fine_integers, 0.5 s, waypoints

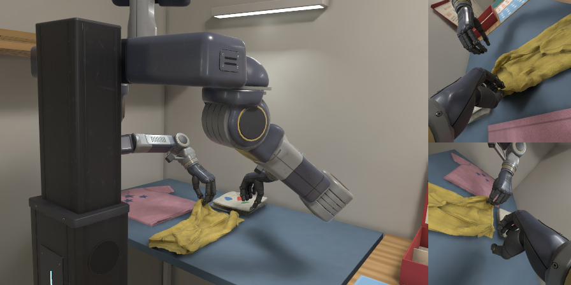R 551 40 96, 4 20 -98, 23 95 21, 35, tips 15 22 124, 21 72 125, 4 72 125, -12 73 122, -27 75 109. L 533 234 56, 1 -6 -100, -19 98 -6, 0, tips 17 -49 120, 26 -58 126, 5 -57 125, -13 -52 122, -27 -54 109. Base. Camera -479 -601 484, 78 61 -16, 62 -78 4
55084,3996,9635,3714,30841,3244,3540,1487,2150,12403,2075,7185,12504,387,7197,12504,-1249,7287,12161,-2745,7469,10930,53269,23443,5620,2999,-31259,915,0,1725,-4908,12013,2595,-5800,12560,470,-5677,12495,-1275,-5208,12193,-2716,-5363,10945,0,0,0

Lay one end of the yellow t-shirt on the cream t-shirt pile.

55080,3983,9674,3711,30838,3249,3562,1500,2126,12405,2072,7191,12502,390,7203,12500,-1245,7257,12156,-2738,7450,10929,54409,20446,5516,3235,-31081,-1606,0,1966,-7153,10714,2017,-3869,11720,496,-4771,12070,-1276,-5284,12193,-2706,-5360,10946,1,1,0
